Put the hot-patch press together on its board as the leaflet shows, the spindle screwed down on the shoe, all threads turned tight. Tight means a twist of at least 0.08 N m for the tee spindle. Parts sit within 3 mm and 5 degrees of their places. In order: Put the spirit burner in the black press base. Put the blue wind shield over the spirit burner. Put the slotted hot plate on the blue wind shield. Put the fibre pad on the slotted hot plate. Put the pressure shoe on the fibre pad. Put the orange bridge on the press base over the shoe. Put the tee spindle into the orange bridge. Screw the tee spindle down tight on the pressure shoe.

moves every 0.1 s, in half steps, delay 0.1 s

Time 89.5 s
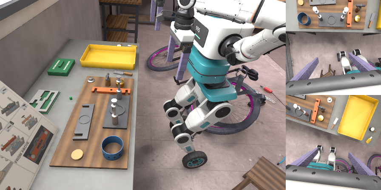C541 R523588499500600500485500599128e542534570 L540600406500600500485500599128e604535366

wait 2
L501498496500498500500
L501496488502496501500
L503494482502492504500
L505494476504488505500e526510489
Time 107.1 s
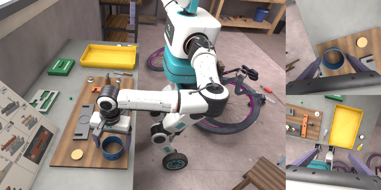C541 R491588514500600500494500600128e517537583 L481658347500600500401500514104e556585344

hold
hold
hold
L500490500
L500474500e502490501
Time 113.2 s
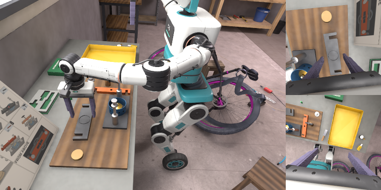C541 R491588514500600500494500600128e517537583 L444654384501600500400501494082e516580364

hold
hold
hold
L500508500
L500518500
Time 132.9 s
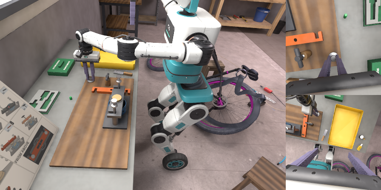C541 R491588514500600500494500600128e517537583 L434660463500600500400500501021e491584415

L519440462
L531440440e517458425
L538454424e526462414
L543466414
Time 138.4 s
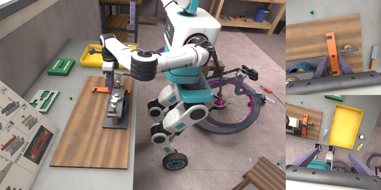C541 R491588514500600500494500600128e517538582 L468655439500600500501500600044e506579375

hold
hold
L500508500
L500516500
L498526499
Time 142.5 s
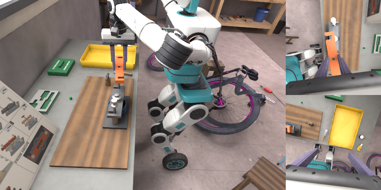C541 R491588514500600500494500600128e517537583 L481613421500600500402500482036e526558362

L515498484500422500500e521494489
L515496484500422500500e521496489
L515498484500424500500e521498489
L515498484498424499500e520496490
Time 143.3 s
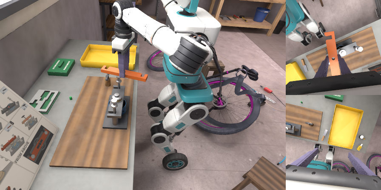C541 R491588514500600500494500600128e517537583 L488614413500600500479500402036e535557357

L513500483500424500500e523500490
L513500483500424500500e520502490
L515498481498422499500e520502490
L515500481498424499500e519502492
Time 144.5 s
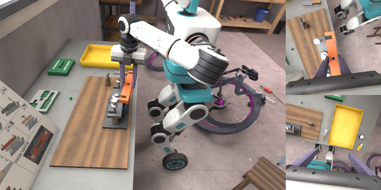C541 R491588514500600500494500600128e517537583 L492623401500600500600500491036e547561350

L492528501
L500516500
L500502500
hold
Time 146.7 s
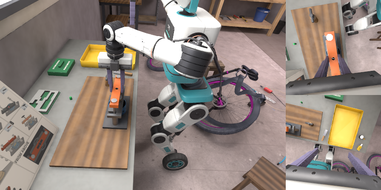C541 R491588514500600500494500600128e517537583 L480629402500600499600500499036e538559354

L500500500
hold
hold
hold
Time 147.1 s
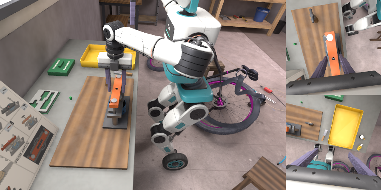C541 R491588514500600500494500600128e517537583 L480629402500600499600500499050e538559354

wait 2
L500492500
L499478502502502501500
L494458518502516501500
L488444536500534500534
L475454562500550500500e457460543
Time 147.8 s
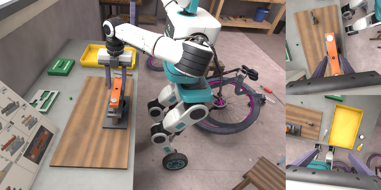C541 R491588514500600500494500600128e517537583 L479624403499600500600501494050e538558355

L468474581500560500500
L466492587500566500500
L466504587500570500500
L467510586500572500500
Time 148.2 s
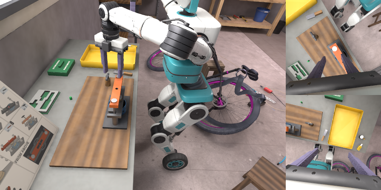C541 R491588514500600500494500600128e517537582 L473617419500600500588500452075e526551366

L468514584502572501500
L470522583502570501500
L468530581502570501500e447512560
L469544580502568501500e449518560
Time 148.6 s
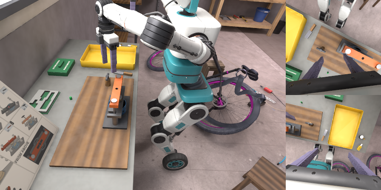C541 R491588514500600500494500600128e517537582 L467621438500600499551499414084e513552379

L474556571502562501500
L480568550502548501500
L487572530502534501500
L493560515502518501500
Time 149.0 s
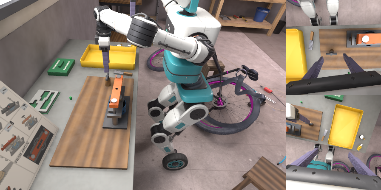C541 R491588514500600500494500600128e517537583 L461632453501600500508500400084e503558391

L498540503
L500520500
L501508498
hold
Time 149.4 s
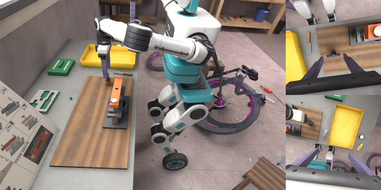C541 R491588514500600500494500600128e517537583 L460642455500600500499500400084e500562392

hold
L498500499
hold
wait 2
L500510500
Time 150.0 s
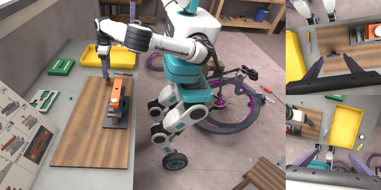C541 R491588514500600500494500600128e517537583 L460642454500600500500500400084e500562392

L500522500
L501532498
L500536500
L500530500
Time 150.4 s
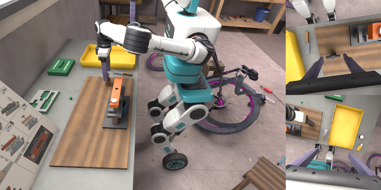C541 R491588514500600500494500600128e517537583 L460646454500600500500500400084e500564392

L500520500
hold
hold
L500500500500500500468
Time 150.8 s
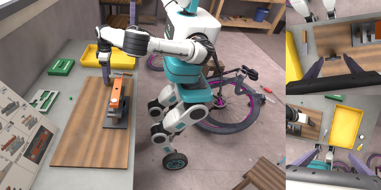C541 R491588514500600500494500600128e517537583 L460651454500600500500500400084e499567392

hold
hold
hold
hold
hold
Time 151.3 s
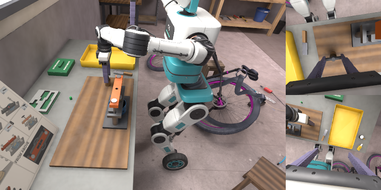C541 R491588514500600500494500600128e517537583 L460651454500600500500500400063e499567392

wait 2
L500490500
L500476500
L500446500
L501420496
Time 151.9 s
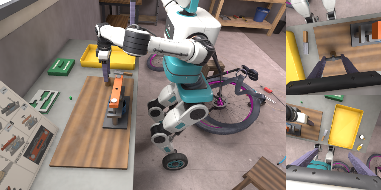C541 R491588514500600500494500600128e517537583 L460647454500600500500500400063e499566392

L500408477e523456487
L500412454
L503426434
L508438418
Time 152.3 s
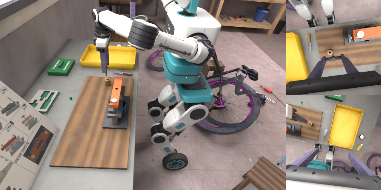C541 R491588514500600500494500600128e517537583 L460628447500600501500501400063e504558388

L517448412
L527452412
L538458414
L546460414498502499500
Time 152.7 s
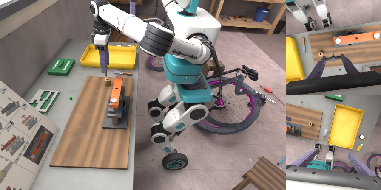C541 R491588514500600500494500600128e517537583 L465617428500600501500501400063e514555374

L547464415e565498444
L549466416
L548472421
L543480430
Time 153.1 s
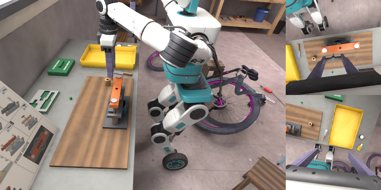C541 R491588514500600500494500600128e517537583 L475610410499600501499501400063e529556361

L527500455
L512518481
L502518497
L500508500
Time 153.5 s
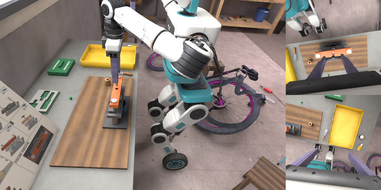C541 R491588514500600500494500600128e517537583 L480611401500600500499500400063e537560355

L500502500
hold
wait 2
L497504500
L497508500
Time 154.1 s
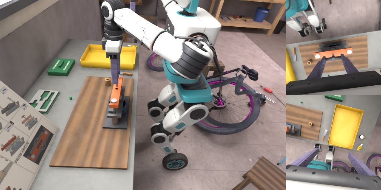C541 R491588514500600500494500600128e517537583 L480611402500600500499500400063e537560355

L499512502
L500514500
L500516500
L500518500
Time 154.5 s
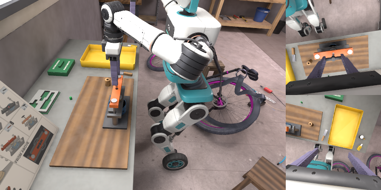C541 R491588514500600500494500600128e517537583 L480614402500600500499500400063e536561355

L500522500
L500522500
L500518500
L500512500
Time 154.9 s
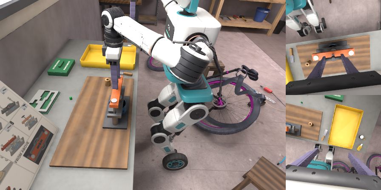C541 R491588514500600500494500600128e517537583 L479618402500600500499500400063e536563354

L500506500
L500504500
hold
hold
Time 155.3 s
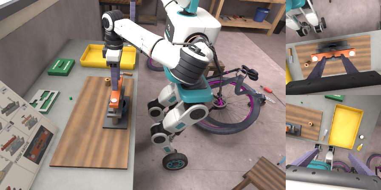C541 R491588514500600500494500600128e517537583 L479620402500600499499499400063e536563354

L500502500501520498500
L500502500501542498500
L500502500501566498500e501500498
L500502500500582500500
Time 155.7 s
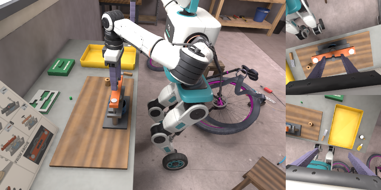C541 R491588514500600500494500600128e517537583 L479620402500600500484500401063e536564354

L500502500500590500500
L499502502500590500500
L499500502500574500500
L499502502500552500521
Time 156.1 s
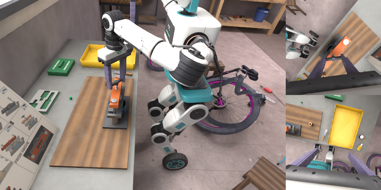C541 R491588514500600500494500600128e517537583 L480620402500600500428500431063e536565353

L499502502500528500500
Le500492503
hold
hold
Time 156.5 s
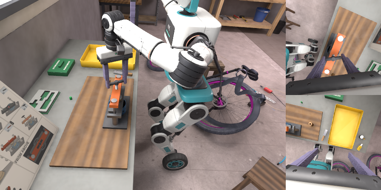C541 R491588514500600500494500600128e517537583 L480620402500600501413501451078e536565353

hold
L502500497
L508504486
L515508474
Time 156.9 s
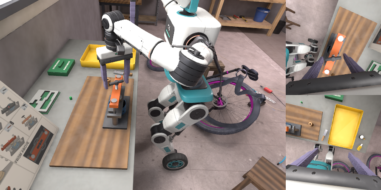C541 R491588514500600500494500600128e517537583 L480621401500600501413500451084e536565353

L511508469
L501504468
L485500471498500499500
L471500473
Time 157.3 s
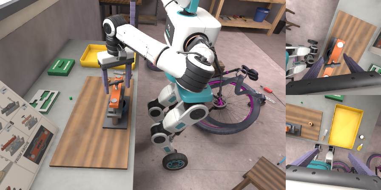C541 R491588514500600500494500600128e517537583 L481622395500600501413500451084e541568351

L462500474
L458500476
L455500483
L455500493
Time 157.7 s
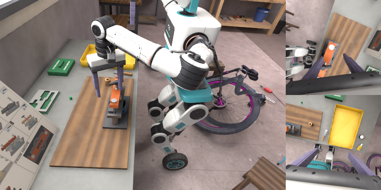C541 R491588514500600500494500600128e517537583 L473622389501600500413501451084e537568352

L460500510
L468500526
L475500536
L480500540
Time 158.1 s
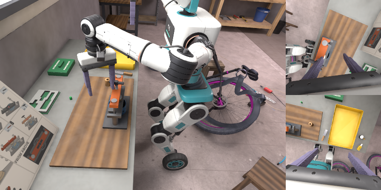C541 R491588514500600500494500600128e517537583 L465622393501600500413501451084e530566356

L493498542e483488515
L511498541e498488506
L530500533
L541500522
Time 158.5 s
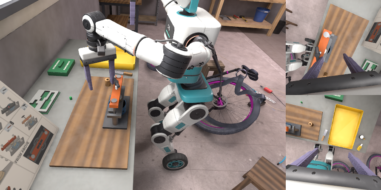C541 R491588514500600500494500600128e517537583 L465622401500600500413500451084e526564360

L542500502
L537500481
L531500469
L523500467
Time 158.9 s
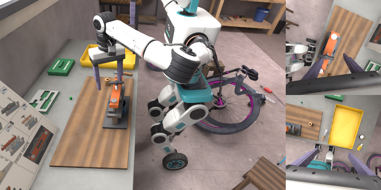C541 R491588514500600500494500600128e517537583 L473622400500600500413500451084e531565356

L513500480
hold
hold
hold
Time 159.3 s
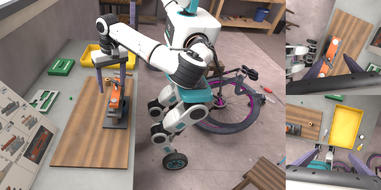C541 R491588514500600500494500600128e517537583 L476622397500600500413500451084e536567353

hold
L500500480
L498500460
L484500458
L467500470
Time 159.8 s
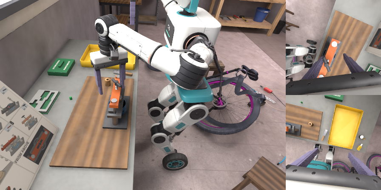C541 R491588514500600500494500600128e517537583 L475622393500600500413500451084e537568352

L456500489
L454500508499500502500e470484520
L463500522
L474500533
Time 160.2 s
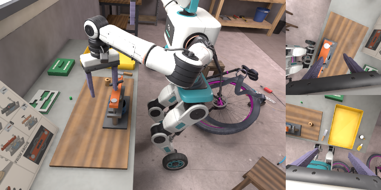C541 R491588514500600500494500600128e517537583 L467622390501600500413501451084e532566355

L481500541
L487500543
L507500540
L527500533
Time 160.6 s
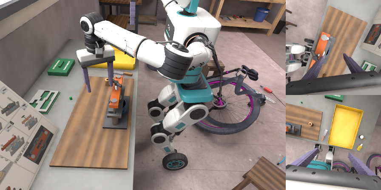C541 R491588514500600500494500600128e517537583 L463622398500600500413500451084e526564359

L540500520
L544500508
L539500489
L532498471
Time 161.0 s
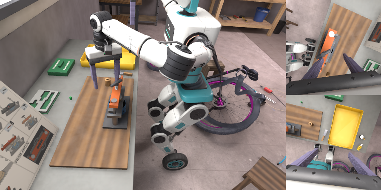C541 R491588514500600500494500600128e517537583 L470622403500600500413499451084e529564357

L526500462
L519500459
L502500458
L486500459
